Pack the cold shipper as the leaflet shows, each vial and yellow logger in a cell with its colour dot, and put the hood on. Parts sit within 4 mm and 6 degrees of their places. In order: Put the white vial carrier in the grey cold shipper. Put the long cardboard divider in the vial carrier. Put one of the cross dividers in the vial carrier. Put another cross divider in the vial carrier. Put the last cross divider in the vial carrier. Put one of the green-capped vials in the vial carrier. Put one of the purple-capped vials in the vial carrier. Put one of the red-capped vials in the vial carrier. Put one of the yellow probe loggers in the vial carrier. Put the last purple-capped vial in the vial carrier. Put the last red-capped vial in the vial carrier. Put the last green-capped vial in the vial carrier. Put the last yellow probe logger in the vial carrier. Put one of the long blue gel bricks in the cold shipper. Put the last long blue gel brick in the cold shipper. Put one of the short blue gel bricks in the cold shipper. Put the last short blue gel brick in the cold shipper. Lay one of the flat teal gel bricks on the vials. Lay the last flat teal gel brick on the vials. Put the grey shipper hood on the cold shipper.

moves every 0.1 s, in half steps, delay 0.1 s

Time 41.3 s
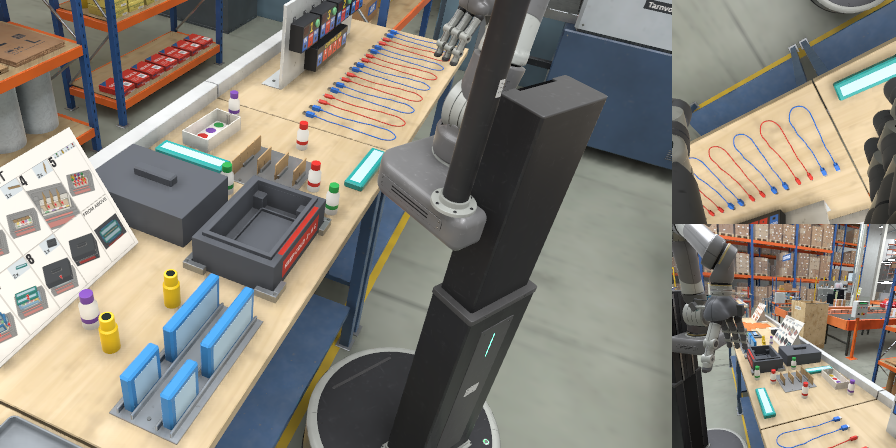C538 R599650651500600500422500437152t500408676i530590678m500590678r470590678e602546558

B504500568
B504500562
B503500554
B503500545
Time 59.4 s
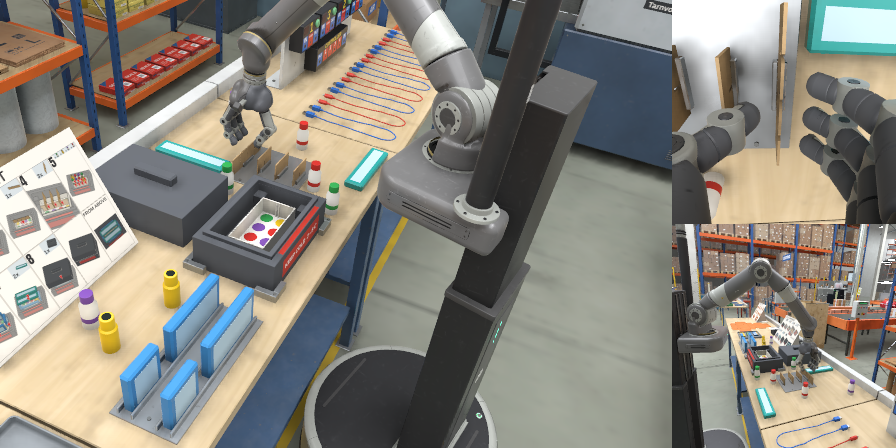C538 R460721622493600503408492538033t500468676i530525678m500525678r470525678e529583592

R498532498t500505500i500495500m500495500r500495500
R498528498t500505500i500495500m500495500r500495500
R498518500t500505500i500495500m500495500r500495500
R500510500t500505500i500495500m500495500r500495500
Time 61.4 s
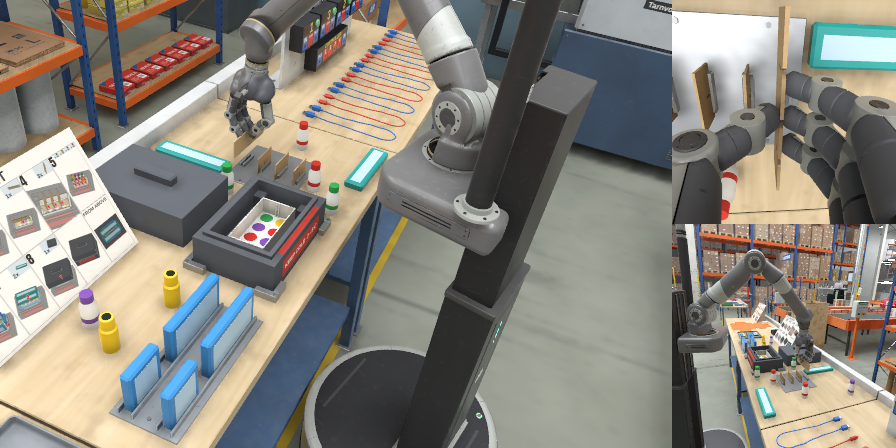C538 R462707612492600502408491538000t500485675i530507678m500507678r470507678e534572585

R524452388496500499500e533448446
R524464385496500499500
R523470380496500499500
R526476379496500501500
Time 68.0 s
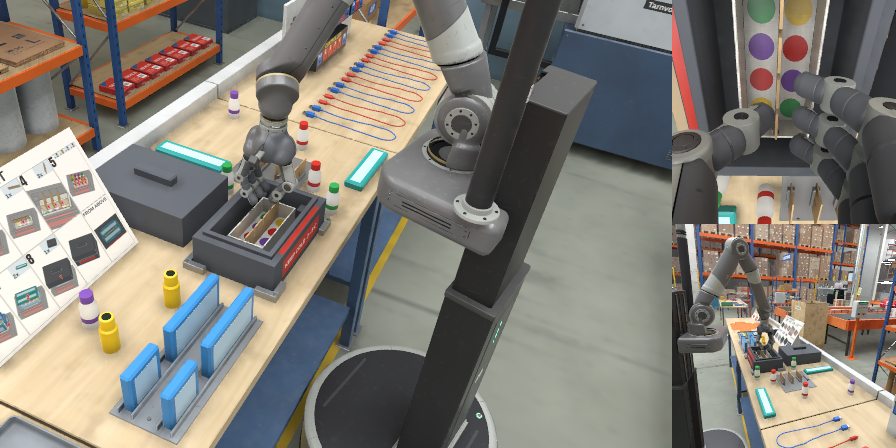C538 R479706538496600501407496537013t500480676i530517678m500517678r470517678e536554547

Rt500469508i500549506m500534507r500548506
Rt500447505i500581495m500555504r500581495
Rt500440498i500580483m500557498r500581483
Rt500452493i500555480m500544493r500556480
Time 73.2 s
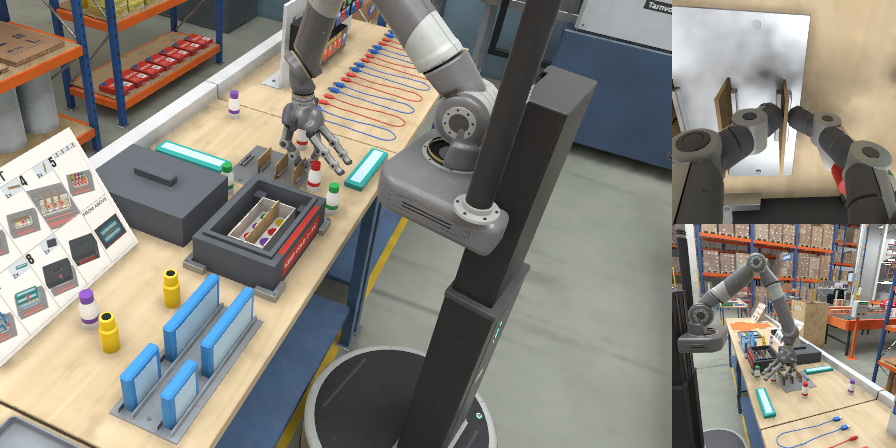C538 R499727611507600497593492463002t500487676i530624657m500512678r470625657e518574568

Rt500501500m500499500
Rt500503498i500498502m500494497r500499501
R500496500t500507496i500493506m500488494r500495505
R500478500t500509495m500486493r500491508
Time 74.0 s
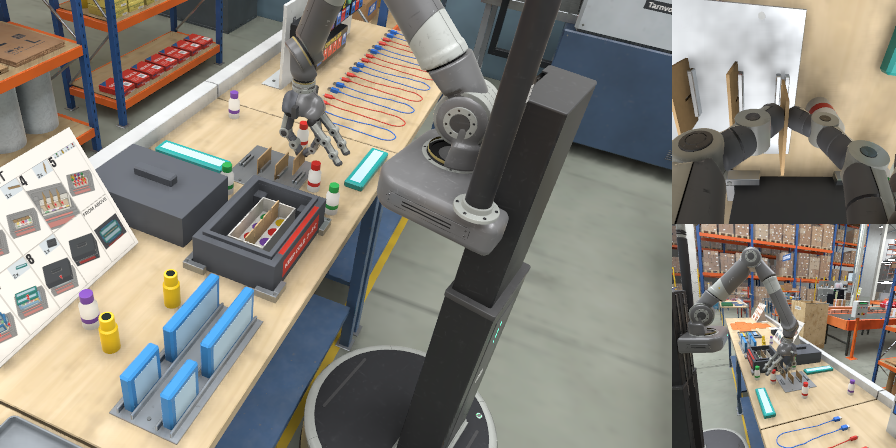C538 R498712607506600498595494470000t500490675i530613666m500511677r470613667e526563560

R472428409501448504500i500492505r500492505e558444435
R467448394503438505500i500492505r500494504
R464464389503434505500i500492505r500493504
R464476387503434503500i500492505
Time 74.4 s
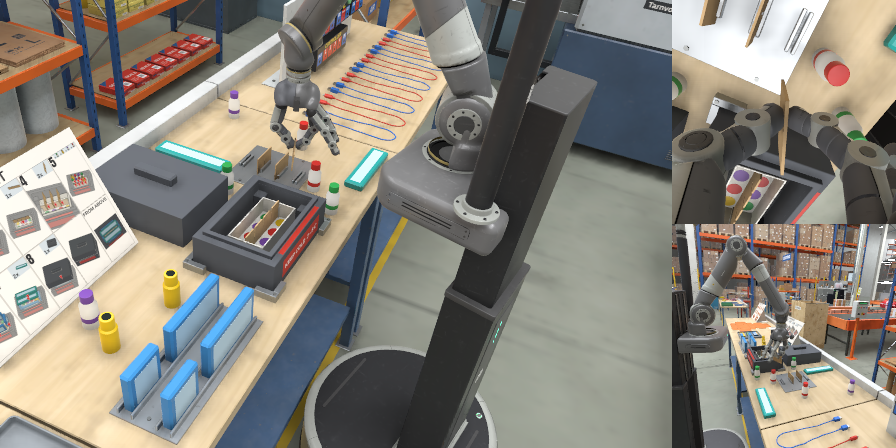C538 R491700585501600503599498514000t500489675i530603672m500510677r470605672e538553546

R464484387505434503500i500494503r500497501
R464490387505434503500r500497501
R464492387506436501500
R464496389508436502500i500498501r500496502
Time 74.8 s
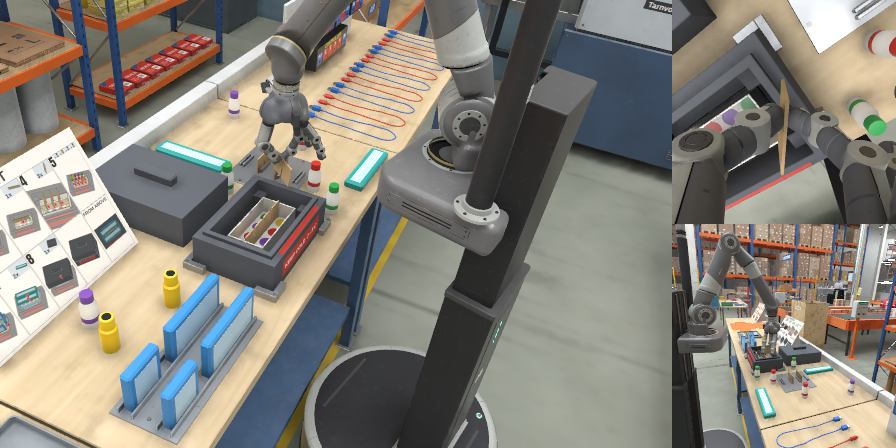C538 R484697563498600507583498556000t500489675i530597675m500510677r470600674e542550539

R463502391508436502500i500497501r500495502
R468514398508442502500
R473526414506450501500
R484534445504468499500
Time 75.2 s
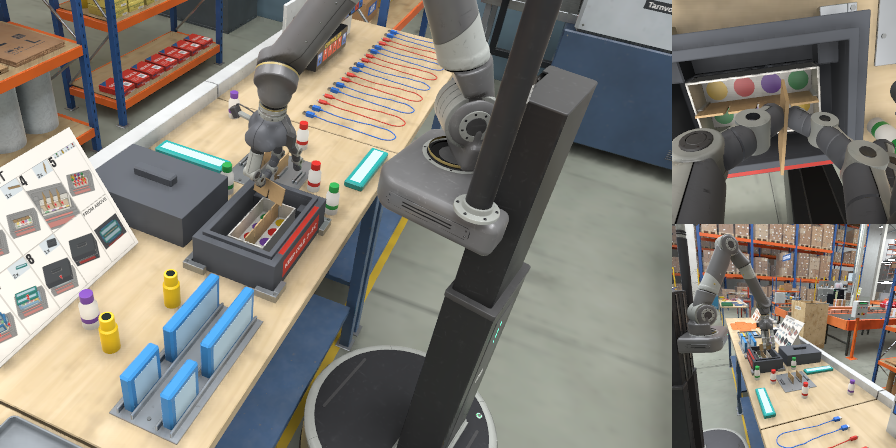C538 R476699540492599511549494587000t500489675i530594676m500510677r470595676e541550530

R494534474502484500500
R498522491
hold
hold
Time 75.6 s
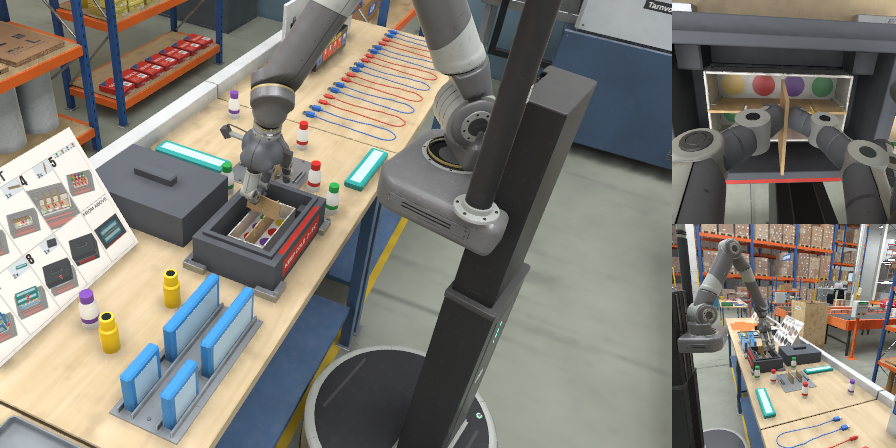C538 R475705535491599512538492592000t500489675i530594676m500510677r470594676e535554526

hold
hold
R500504500500500498500
R500510500
R500512500
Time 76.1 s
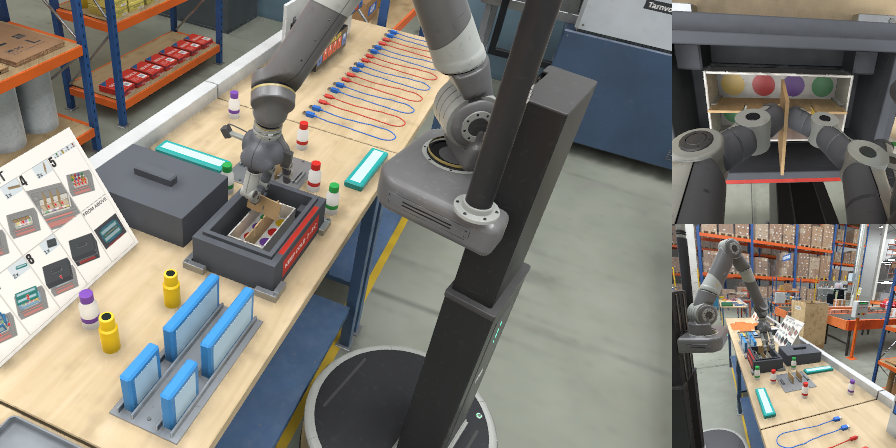C538 R475705535492599512539492592000t500489675i530594676m500510677r470594676e534554526

R500510500
R502510500
R500512500
R500512500
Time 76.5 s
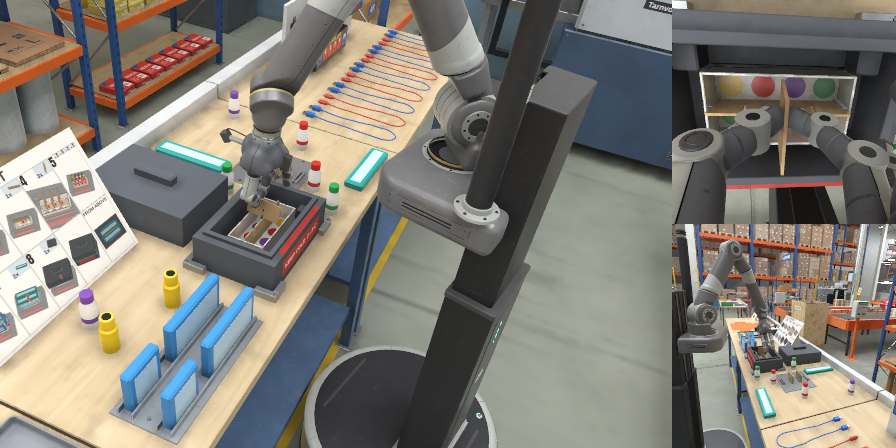C538 R475708535492599512539492592000t500489675i530594676m500510677r470594676e532555526

R500510500
R502506498
R505504497
R507506497
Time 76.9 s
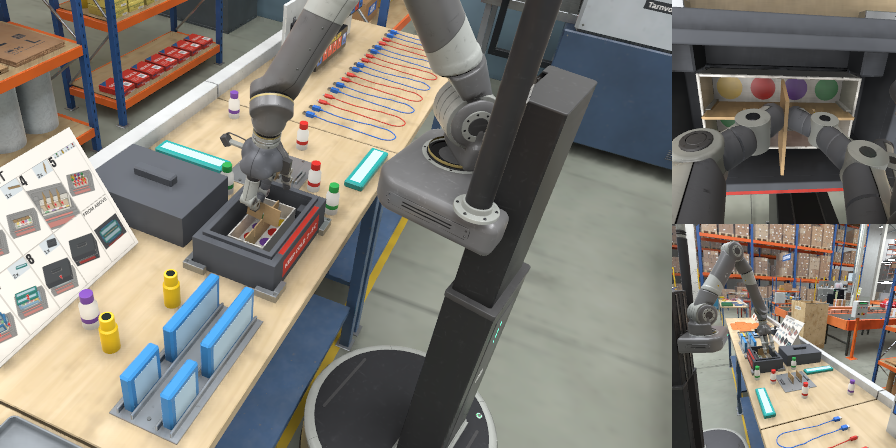C538 R475710534492599512539492592000t500489675i530594676m500510677r470594676e531556525

R504506499
R502508500500500498500
R500510502
R495510503499500496500
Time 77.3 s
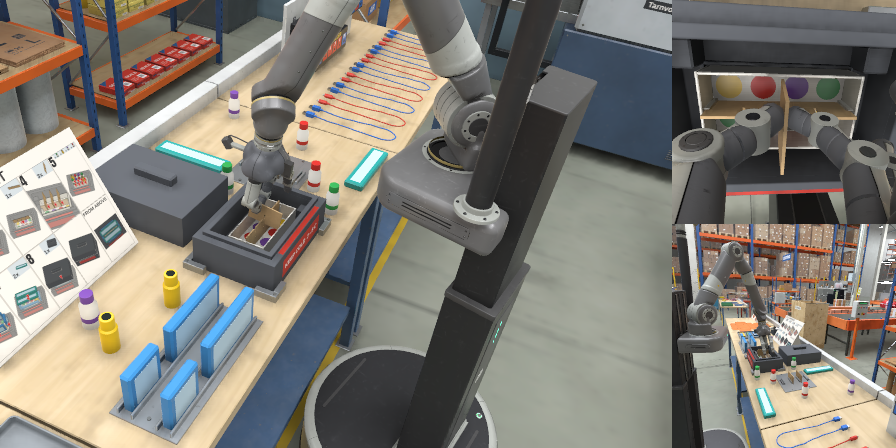C538 R476711534492599512538492592000t500489675i530594676m500510677r470594676e530557525

R493508503496500491500
R491508502494500488500
R493510505496500489500
R493508503496500491500
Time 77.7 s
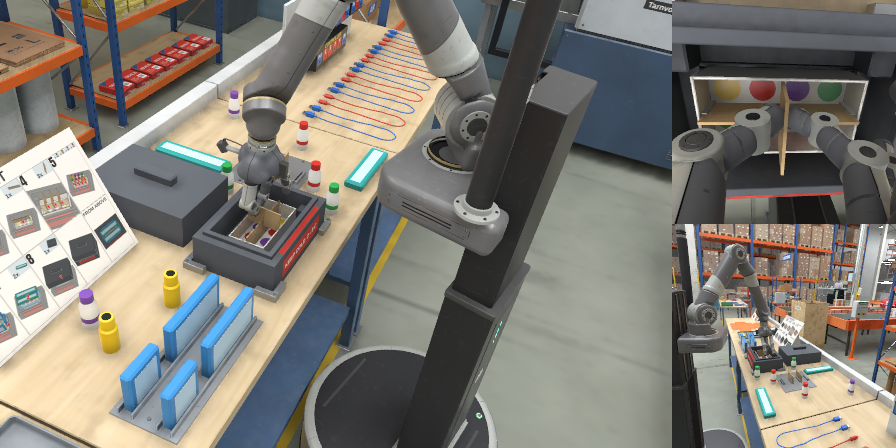C538 R475713535498599510538491592000t500489675i530594676m500510677r470594676e526559527

R496510501495500493500
R498510500501500494500
R500510500507500495500e486510489
R500512498509500498500
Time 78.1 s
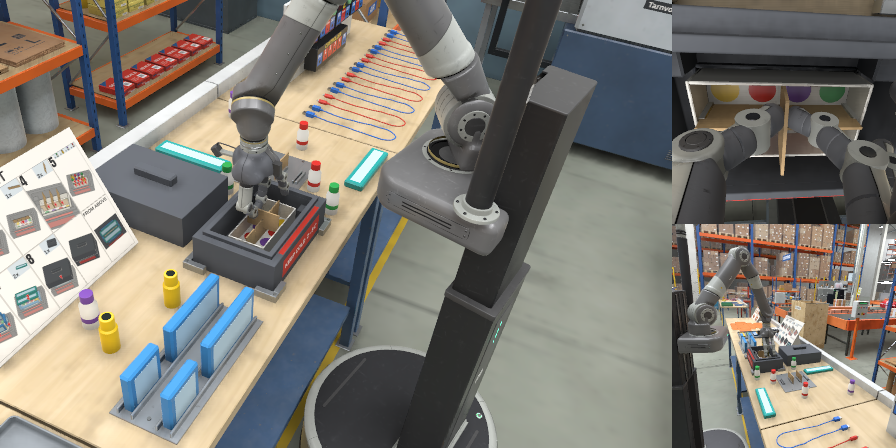C538 R474715535504600509538490592000t500489675i530594676m500510677r470594676e522562529

R500512498509500498500
R500510498509500498500
R500510498507498497500
R500510500
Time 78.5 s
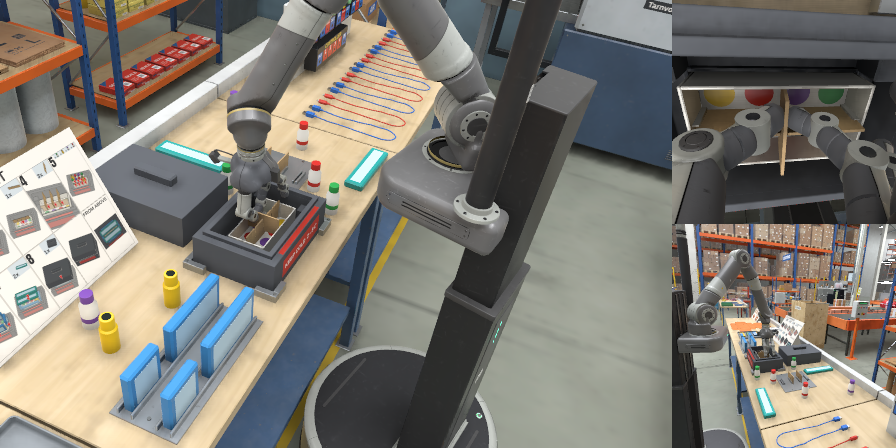C538 R474718535507599515537484591000t500489675i530594676m500510677r470594676e519564525

R500512500502500498500
R500510500
hold
hold
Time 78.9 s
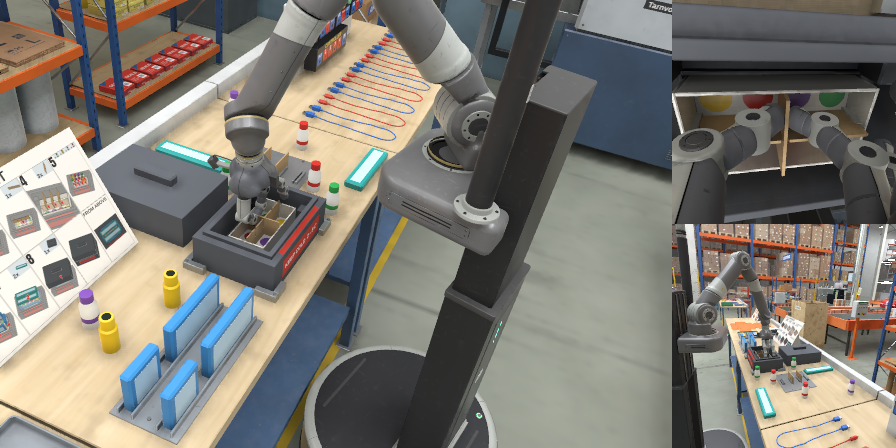C538 R474720535508598517537481591000t500489675i530594676m500511677r470594676e517566523

R502500500
hold
hold
hold
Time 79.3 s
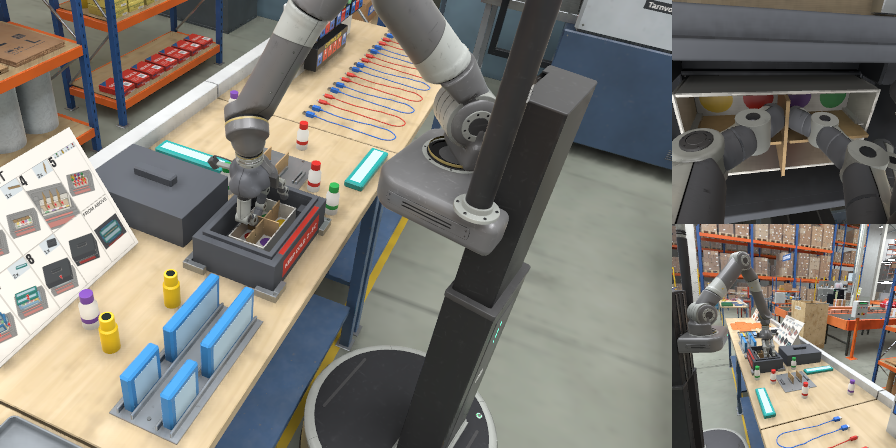C538 R474720534508598517537481591000t500490675i530594676m500511677r470594676e517566523

Rt500505498m500492497
R500502500t500501500m500498500
Rt500499500m500501500
R500498500t500497500m500502500
R500496500t500496499m500503499
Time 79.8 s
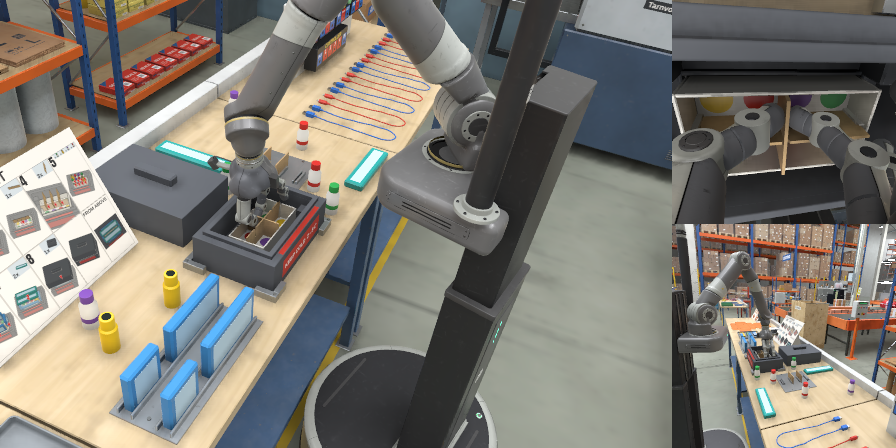C538 R474720534508598517537481591001t500488676i530594676m500513678r470594676e517566522

R500492500t500492500i500506497m500506500r500506497
R500478500t500487500i500516491m500511500r500516491
R501462504500498500500i500520489r500517491
R506454528498484500500i500520488r500516490
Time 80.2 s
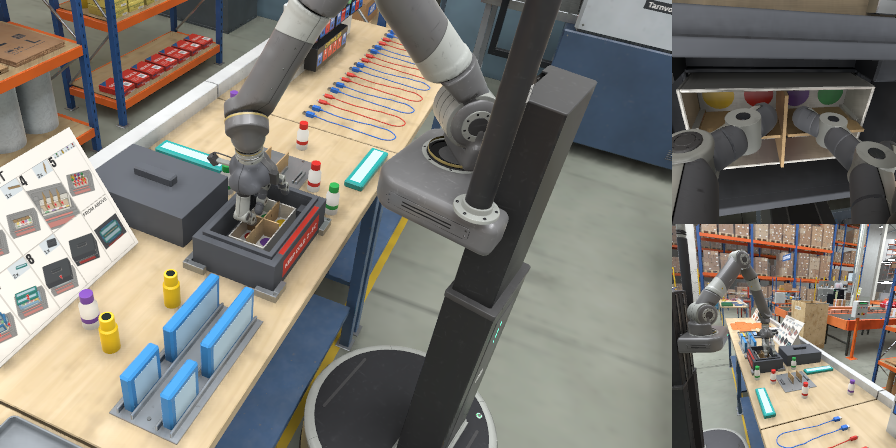C538 R474717534507598517536481591017t500480676i530603672m500520678r470603672e519565523

R508454555494468499500i500516489r500514490
R510464582493452496500i500510492r500513490
R512478599491442496500
R514484602491438496500i500503497
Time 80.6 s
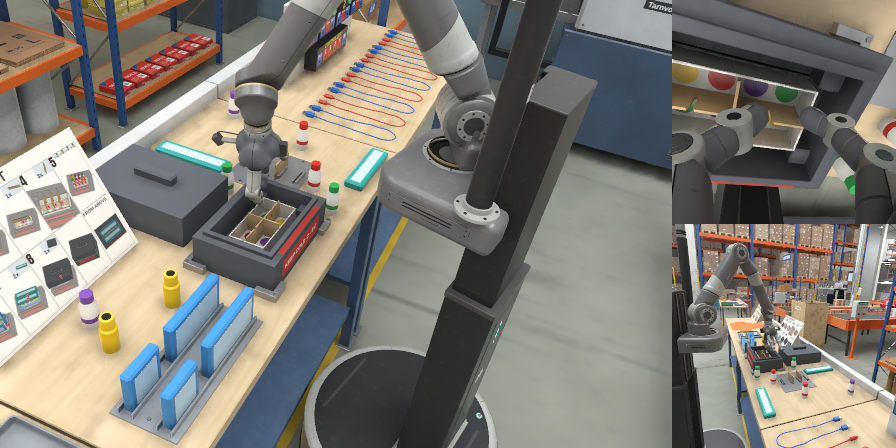C538 R475708548504599515509485598026t500474676i530622660m500524678r470621660e527558532

R516484602493438496500r500502498
R514484600494440499500i500502498
R513486597494440501500i500504496
R513490597496440501500
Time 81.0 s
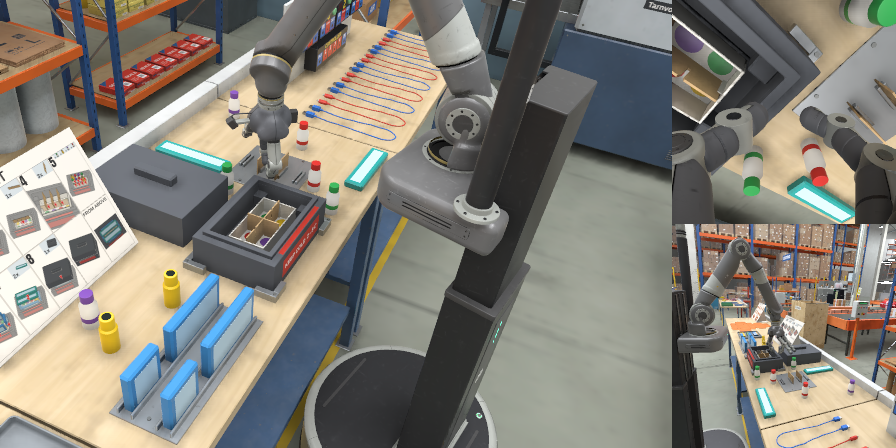C538 R479705573499600509457491590026t500474676i530622660m500524678r470624657e535555553

R512494599496440501500
R514502602496438501500
R515514606498436502500
R513534595498442502500
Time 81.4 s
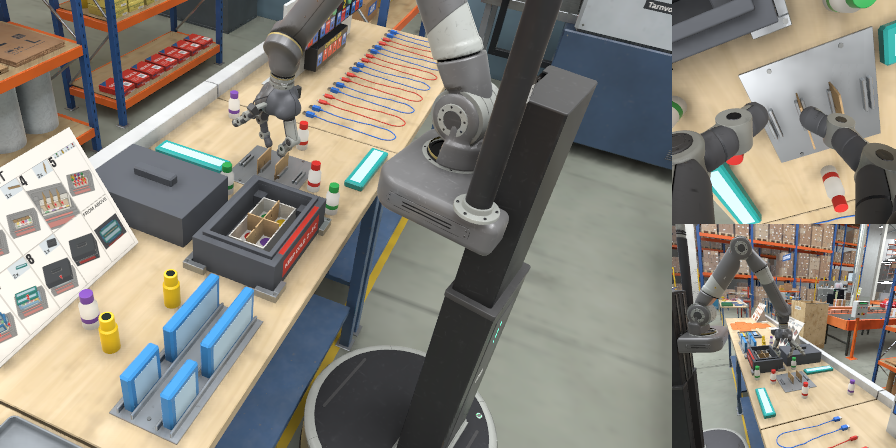C538 R481705595495600505420493560026t500474676i530622660m500524678r470624657e541558569

R511552576500452502500
R507558549500468502500
R503550523500486502500
R501530506502496502500
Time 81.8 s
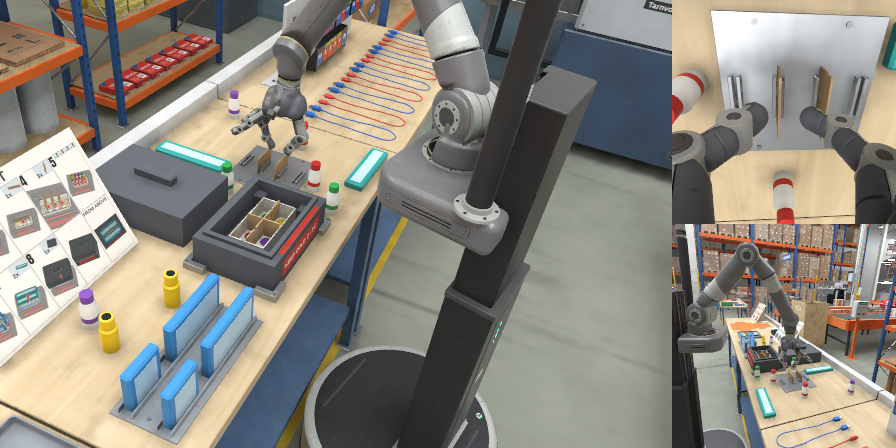C538 R483715607493600502408493539026t500474676i530622660m500524678r470624657e541565582

R500510500
R500502498
hold
Ri500503497
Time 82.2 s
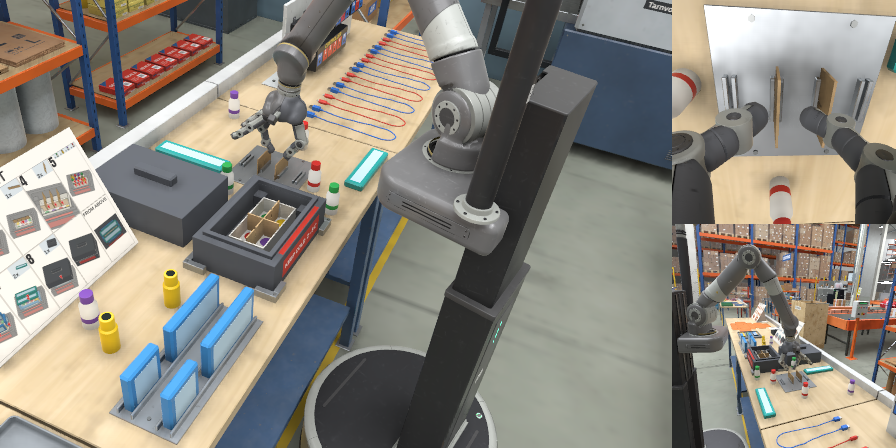C538 R483718607493600503408492538026t500474676i530622660m500524678r470624657e539567584

R500506500t500504500m500495500
R500516498
R500528498t500504500
R500534498t500504500m500495500
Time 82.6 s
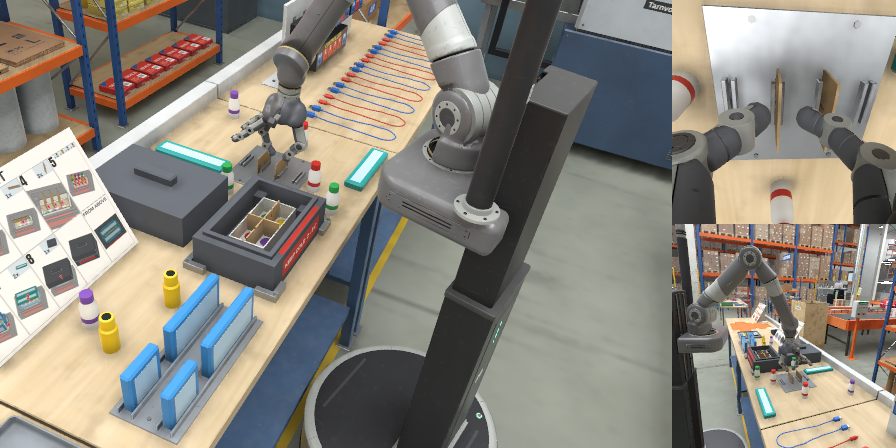C538 R483722607493600503408492538019t500477676i530621660m500520678r470624657e537569585

R502532498t500504500m500495500e485520513
R502522498t500504500m500495500e490514508
R500514498t500504500m500495500e493508505
Rt500504500m500495500e498504502
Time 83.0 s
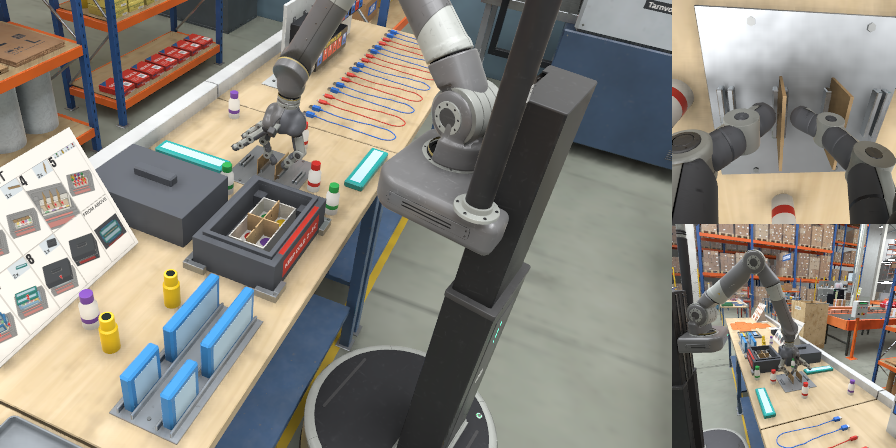C538 R483727607493600503408492538011t500481675i530621660m500515678r470624657e535572586

Rt500504500m500495500
Rt500504500m500495500
Rt500504500m500495500
Rt500504500
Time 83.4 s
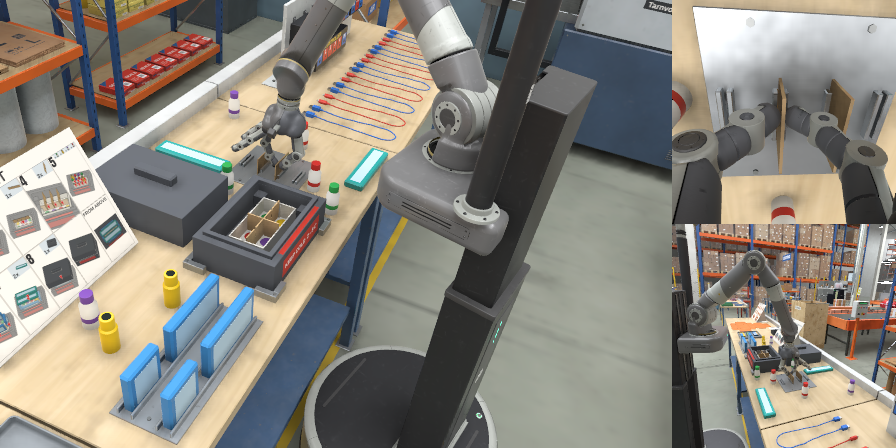C538 R483727607493600503408492538001t500485676i530621660m500510678r470624657e535573587

Rt500501499m500497498
Rt500504498i500501499m500491496r500496504
R500486500t500507496i500497503m500486493r500493506
R500466500t500508496i500493505r500493506
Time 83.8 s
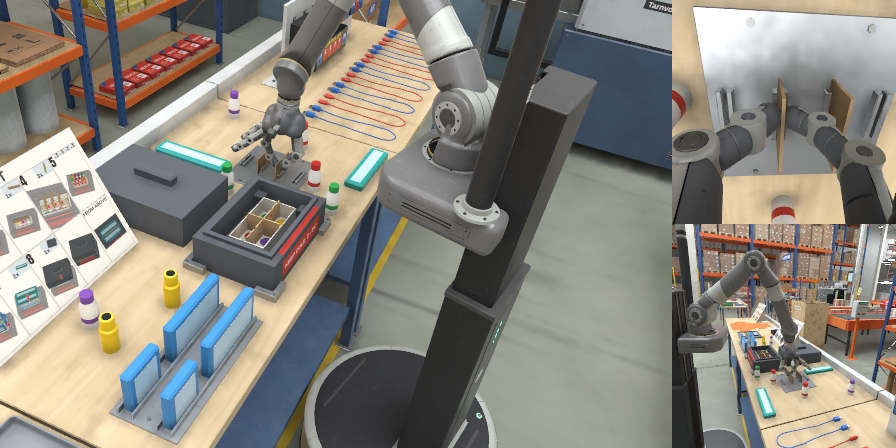C538 R483727607493600503408492538000t500486675i530620661m500508678r470623658e535573587

R502446484500488498500t500509497i500492506m500486494r500492506
R504434458499472496500i500492506r500492506
R503434435497456493500i500492505r500492506
R503444416497442493500i500493505r500492505
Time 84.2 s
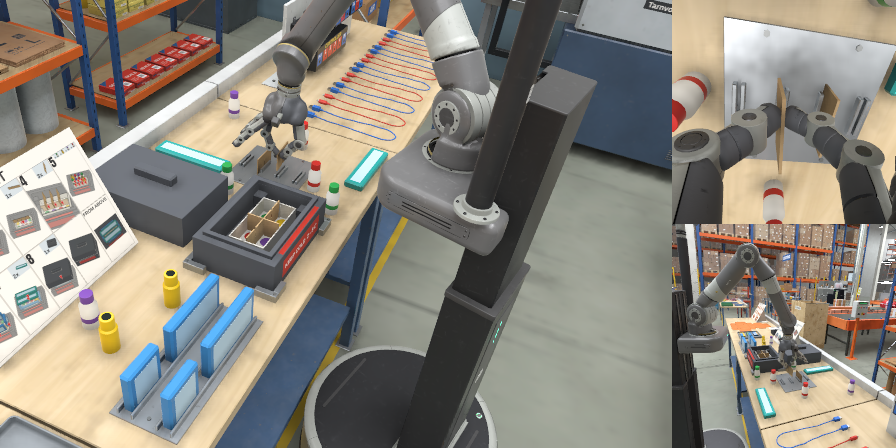C538 R484713598495600501402494519000t500487675i530610669m500508678r470612667e542564580

R502452410495436493500i500496503r500492505
R503456408495436493500i500495503r500492505
R503458406493436494500i500500499r500492505
R503460406493436496500r500492504
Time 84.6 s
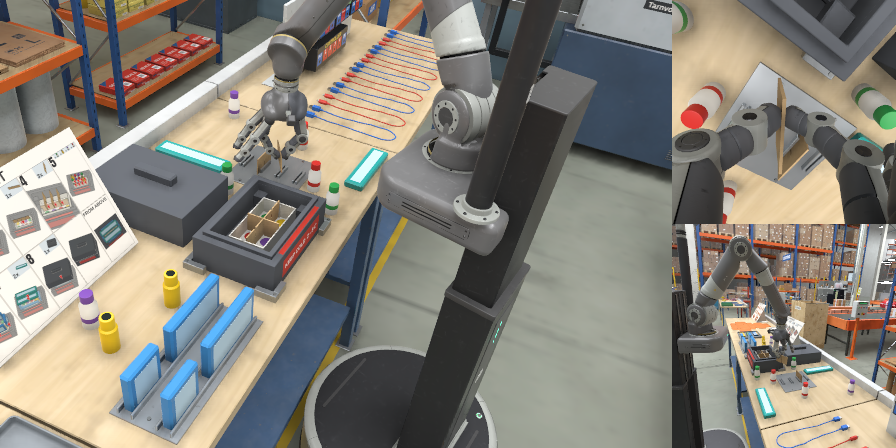C538 R484704581499600498403498476000t500487675i530604673m500508678r470604672e546558575

R503462408493436496500
R503466406491438496500
R501476406489438495500r500496501
R501486408488436497500e494504507
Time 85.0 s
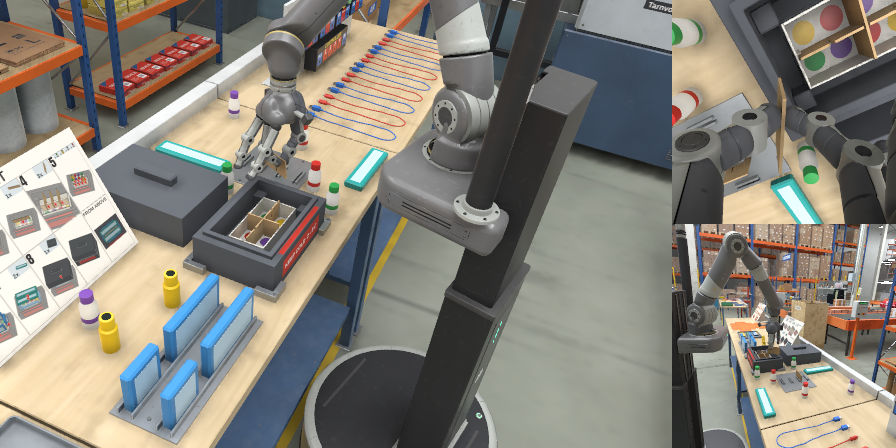C538 R485696560504600493425498434000t500487675i530601674m500508678r470597675e550555569

R503508416490442500500e479516518
R504532431492452500500
R501544451492468500500
R500544475496484499500
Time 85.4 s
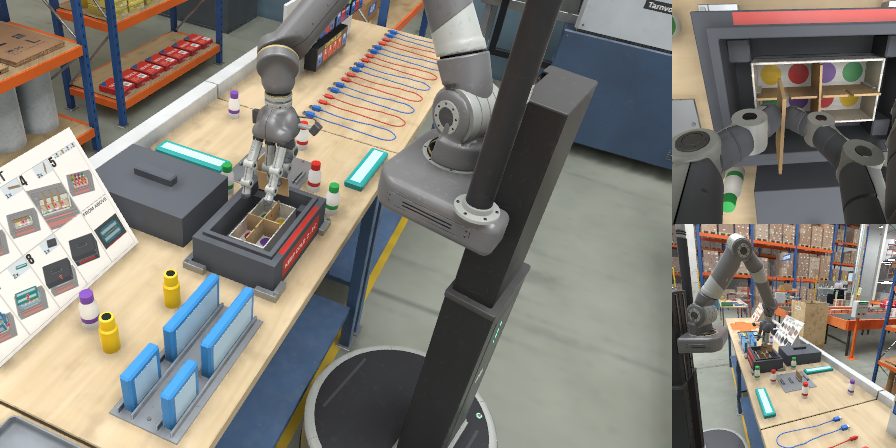C538 R486699543508599490458494409000t500487675i530601674m500508678r470594676e545557571

R499530494
R500512500
hold
hold
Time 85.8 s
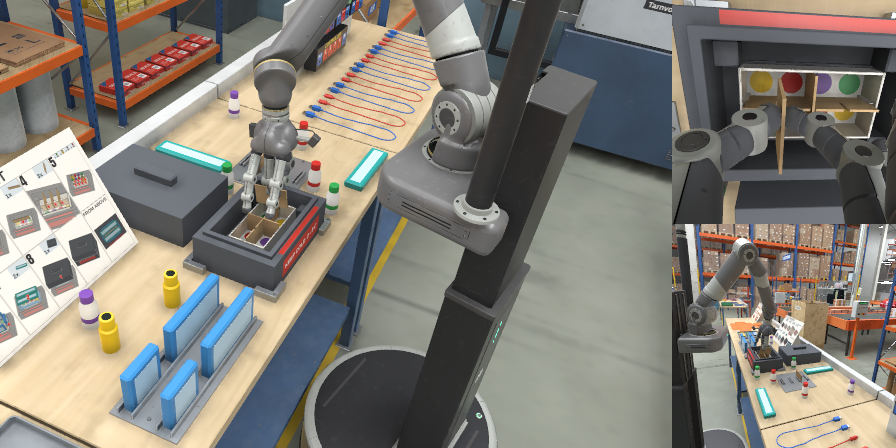C538 R486705541509599489462493408000t500487675i530601674m500508678r470594676e539561574

hold
R500502500498500502500
R502506500495500503500
R504510501495502503500
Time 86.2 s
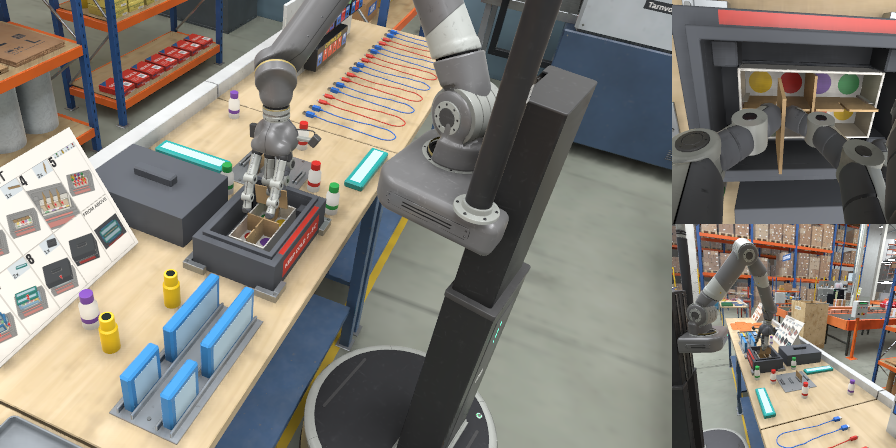C538 R486705541508599488462492408000t500487675i530601674m500508678r470594676e540561574

R502512500
R502512498
R500510498
R500510500
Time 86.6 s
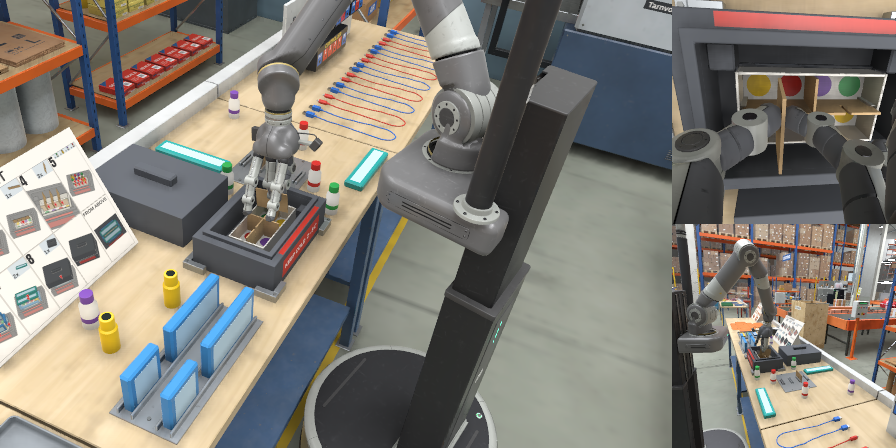C538 R486708541507599486461490408000t500487675i530601674m500508678r470594676e539563576

R500510502
R498510502
R498508502
R496504501
